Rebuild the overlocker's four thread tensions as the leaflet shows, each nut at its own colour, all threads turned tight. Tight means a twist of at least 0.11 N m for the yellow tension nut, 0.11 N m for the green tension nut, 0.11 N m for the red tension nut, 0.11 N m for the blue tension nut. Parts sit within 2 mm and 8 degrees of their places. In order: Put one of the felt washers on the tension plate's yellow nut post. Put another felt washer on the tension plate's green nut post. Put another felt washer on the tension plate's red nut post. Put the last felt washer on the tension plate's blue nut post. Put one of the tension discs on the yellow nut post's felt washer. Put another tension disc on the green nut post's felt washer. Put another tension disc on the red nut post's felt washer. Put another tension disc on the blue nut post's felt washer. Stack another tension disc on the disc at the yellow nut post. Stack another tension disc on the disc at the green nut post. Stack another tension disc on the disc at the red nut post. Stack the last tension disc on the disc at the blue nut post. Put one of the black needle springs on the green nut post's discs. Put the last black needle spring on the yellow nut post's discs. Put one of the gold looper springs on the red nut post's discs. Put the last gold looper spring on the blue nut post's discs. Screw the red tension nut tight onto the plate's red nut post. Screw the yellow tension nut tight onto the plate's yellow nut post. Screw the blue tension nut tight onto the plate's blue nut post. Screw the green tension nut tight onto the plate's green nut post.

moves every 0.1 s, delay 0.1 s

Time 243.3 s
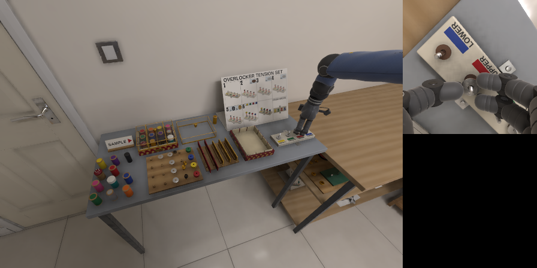C543 R631654419500600500454500411015t500480658i515517660m485517660e658527320 E504543

R499504499
R499504499t500503499
R499504499
R499503499e500511503
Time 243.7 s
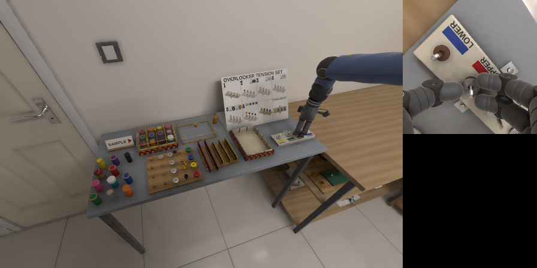C543 R631656419500600500454500411015t500480659i515517660m485517660e658528321 E504543

R499502499e501512502
hold
hold
hold
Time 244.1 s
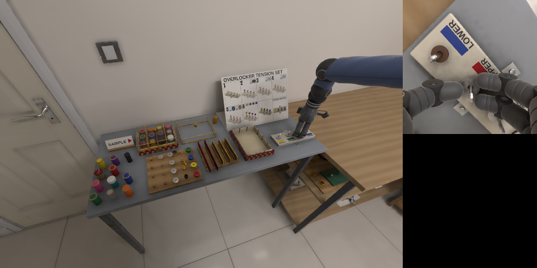C543 R631658419500600500454500411015t500480659i515517660m485517660e659530321 E504543

Rt500501499i500498499m500498499
Rt500500499i500500501m500500501
Rt500498500i500502500m500502500
Rt500497500i500503500m500503500
Rt500496501i500505500m500505500
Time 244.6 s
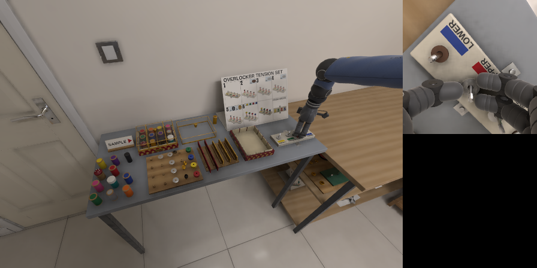C543 R631658419500600500454500411016t500479658i515518661m485518660e659530321 E504543

Rt500498500i500504500
Rt500499500m500502500
hold
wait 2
R499494499
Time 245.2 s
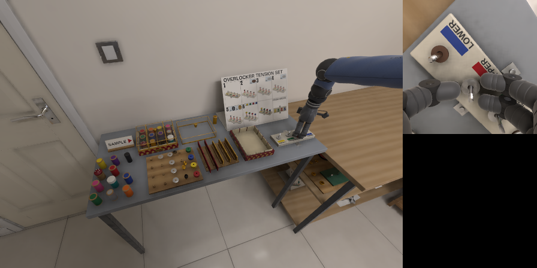C543 R631658419500600500454500411023t500477659i515522661m485522660e659530321 E504543

R499487499
R496478497
R490471495500499500500
R478473490500498500500
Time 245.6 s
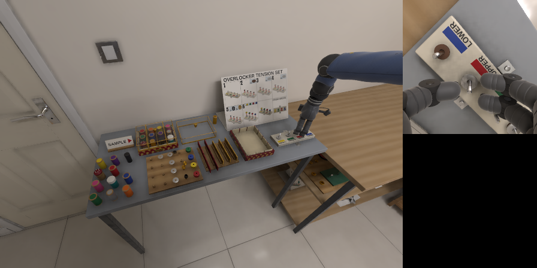C543 R629650418500600501455501411023t500477659i515522661m485522660e660527319 E504543

R463483483499498500500
R452493478499497500500e496495503
R448498477500497500500e495497505
R447499476500497500500e494500507
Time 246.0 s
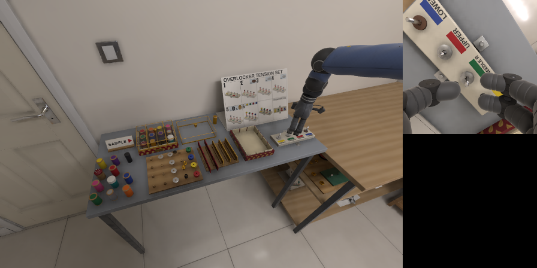C543 R612646410501600501458501409023t500477659i515522661m485522660e659523319 E504543

R447499476499497500500e493499508
R448499476499497501500e491500510
R448498477499497501500e490500511
R448498477500497501500e488501513
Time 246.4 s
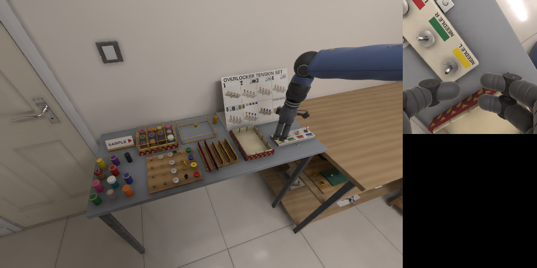C543 R590646400501600500462501407023t500477659i515522661m485522660e655522322 E504543

R448498477500497500500e486501515
R448499476499497500500e485501516
R448499476499497501500e482500517
R448499476499497501500e480499518
